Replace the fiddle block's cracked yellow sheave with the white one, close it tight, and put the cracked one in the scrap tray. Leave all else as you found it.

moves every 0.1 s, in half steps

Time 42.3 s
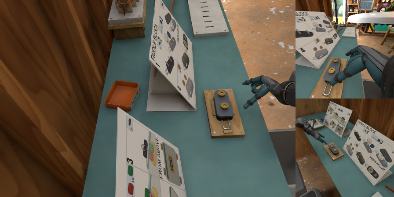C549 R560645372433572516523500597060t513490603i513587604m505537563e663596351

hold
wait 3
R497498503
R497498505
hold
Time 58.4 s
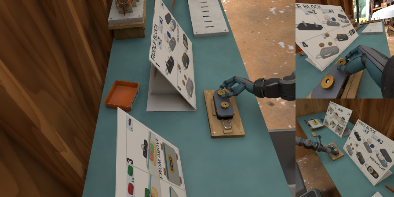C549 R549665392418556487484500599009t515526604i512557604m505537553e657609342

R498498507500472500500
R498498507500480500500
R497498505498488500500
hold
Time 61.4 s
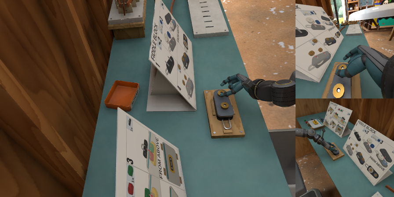C549 R549659392424563515523504597025t513514604i512565605m505537562e653607343

R486482502453572419500
R484484504447568412500
R483488504443564413500
R485498506446558419500
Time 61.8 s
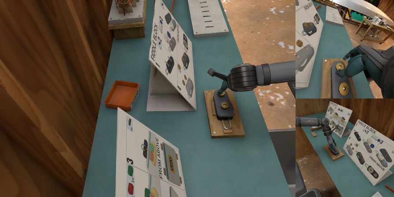C549 R548658392472595516564506576025t513514604i512565605m505537562e627601355

R487512507452550432500
R492528508465534451500
R495538505479520472500
R497532505
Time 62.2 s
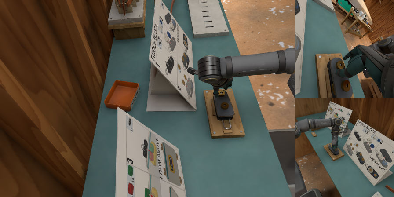C549 R547662392499600501578500562025t513514604i512565605m505537562e607609368

hold
hold
R500502502
hold
hold
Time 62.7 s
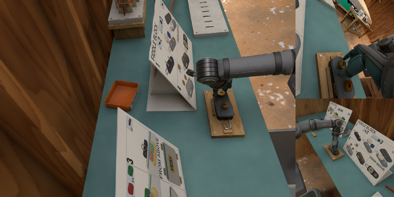C549 R547664392500600500579500562025t513514604i512565605m505537562e606610369

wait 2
R499498502500492500500
R499498502500484500500
R499498502500478500500
R500498502500480500500t500502500i500497500
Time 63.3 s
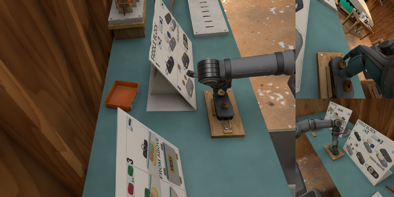C549 R547664392500600500575500566025t513514604i512565605m505537562e607609368

R500498502500486500500t500505500i500495500
Ri500495500
Rt500504500i500495500
Rt500504500i500495500
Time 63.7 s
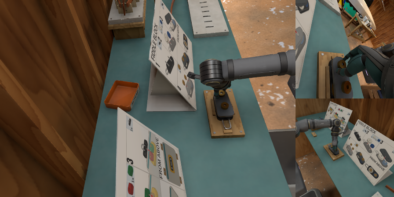C549 R547664392500600500571500571019t513518604i513561605m505537562e608609367

Ri500495500
Rt500504500
Rt499504500i500500499
hold
Rt500502500i501495499
Rt501505498i502489498m500500498
Rt501510497i502485497m500500497
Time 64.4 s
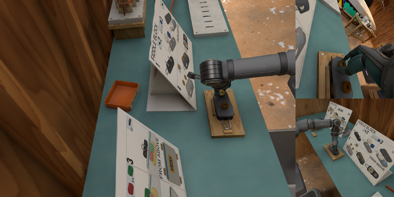C549 R547664392500600500571500571012t513522604i513557605m505537562e608609367

R500500500500492500500t501511497
R498500500500452500500m500500497
R498498500500408500500m500500497
R498498500500370500500
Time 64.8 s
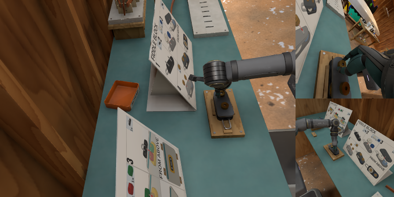C549 R547664392500600500557500582011t513523604i513556605m505537558e612606364

R498498500500350500500m500500497e614412477
R498498500500344500500
R500498500500342502500
R500500502500342502500m500500498
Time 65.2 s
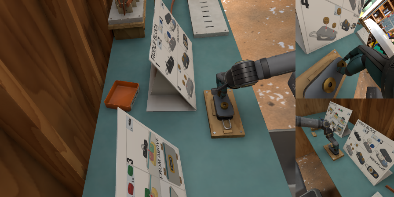C549 R547664392500600499480501598012t513522604i513555605m505537555e629592363

R500502500500344502500
R500502500500348500500
R500504498500356500500m500501499
R500500498500374502500
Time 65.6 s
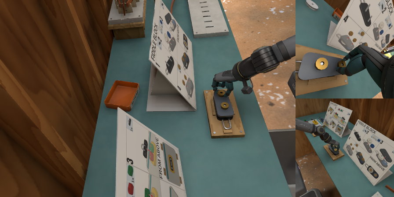C549 R547664392501600499414502552012t514521604i513555605m505537554e638578380

R498498500499394502500
R498498500499412502500
R499498502499422502500
R499498502500424502500
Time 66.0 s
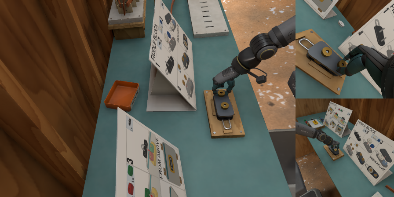C549 R547664392501600500400501505012t514521604i513555605m505538553e639575395

R499498502499418502500
R496498501498412500500
R496498501496404501500
R496498499496386501500
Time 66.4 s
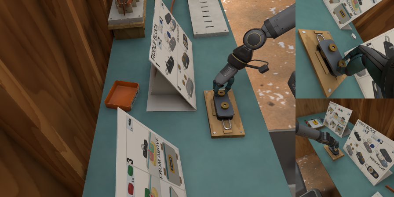C549 R547664392501600502410501456012t515522604i513555605m505538553e636576401

R496498499496368501500
R496498499496354499500
R496498501496346499500
R498500500496344499500e389574520
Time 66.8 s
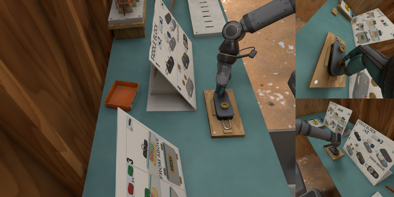C549 R547664392499600502463501407013t515521604i513555605m505538553e623581405

R500500502497344497500
R500500502497344497500t497512497
R500500502499344496500
R499500502500344498500
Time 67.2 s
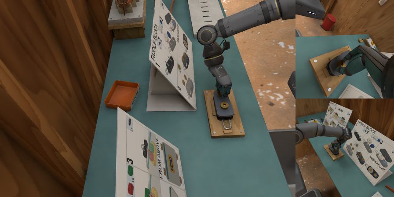C549 R547664392499600501535501406013t515521604i513555605m505538553e608594406

R499500502500354498500
R499500502500396498500
R498500500499440496500
hold
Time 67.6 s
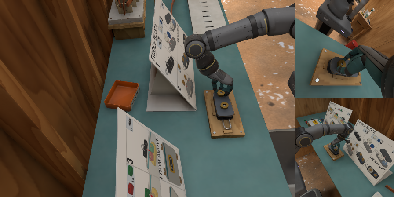C549 R547664392499600500589501455012t514522604i513556605m505538553e600604403

hold
hold
hold
R498500500500502500500t499505499i501494499
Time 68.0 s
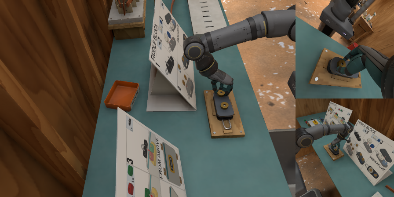C549 R547664392500600500591500458012t514522604i513556605m505538553e599605402

Rt500499500i500501500
hold
Rt500498500i500501500
Rt500497500i500501500
Rt500496500i500502500
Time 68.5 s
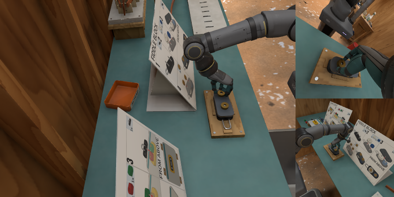C549 R547664392500600500591500458016t514520604i513559606m505538553e599605402

Rt499494500i500507499m500499504
Rm500500505
Ri500504500m500500505
Rt499498500m500500505
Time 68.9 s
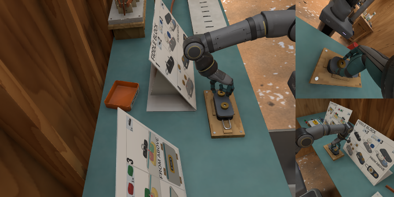C549 R547664392500600500591500458024t514515604i513565605m505537558e599605402

R500500502500530500500m500499504
R500500500500576500500m500499503
R498498500500622500500m500500502
R498498500500648500500e566416524
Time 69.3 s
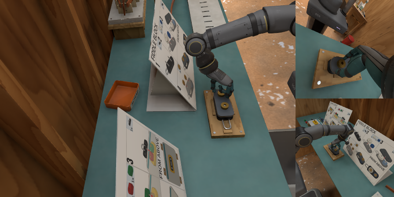C549 R547664392500600500575501433024t513514604i513565606m505536562e602601405

R499498502498660500500
R499498502498662500500
R497498505498664500500
R497498505498664500500
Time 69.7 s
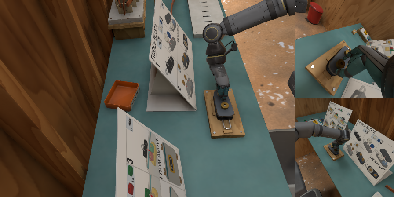C549 R547664391500600501499501400024t513514604i513565606m505537562e615587407

R500498506498664500500
R501498506498662500500
R501498506498648500500
R501498506500622500500
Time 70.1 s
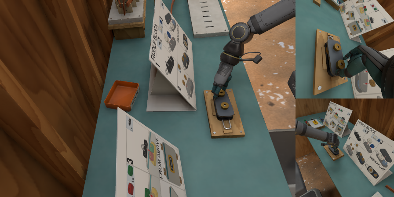C549 R546664392501600500430501429024t513514604i513565606m505537562e631577403

R501498504500600502500
R500498502500586502500
R500498500500580502500
R498498499500576502500
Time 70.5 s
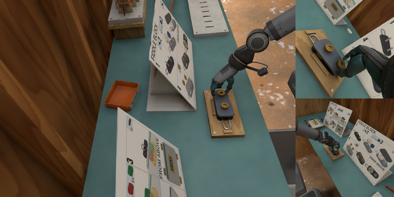C549 R547664393501600500401501483024t513514604i513565606m505537562e638575399

R498498499499576502500
R498498499500576502500e507506436
R498498500500584502500
R497496503502608501500e494530386
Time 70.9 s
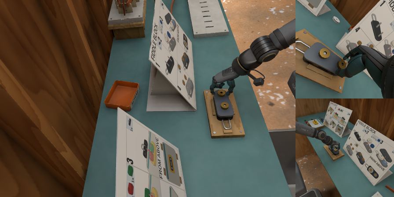C549 R547664392501600499403501523024t513514604i513565606m505537562e639576390

R497494505502632501500
R497494503502652501500
R500494500502660501500
R501498498502662501500
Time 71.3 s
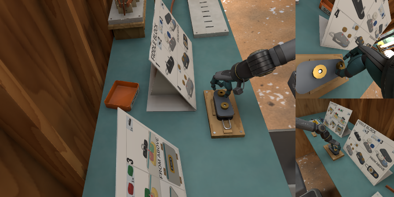C549 R547663393500600499444501583024t513514604i513565606m505537562e635584371

R503502497502664500500
R505504495500664498500
R505506495498664499500
R503506495497662497500
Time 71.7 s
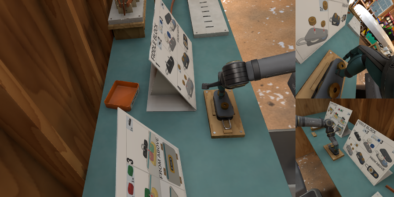C549 R547663393498600500528500596024t513514604i513565606m505537562e620600362

R503506495497648497500
R501506498497604495500
hold
hold
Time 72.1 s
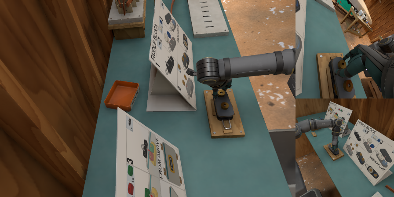C549 R547663392499600501579500562024t513514604i513565606m505537562e606610369

R502502501
hold
hold
R500500502500508500500
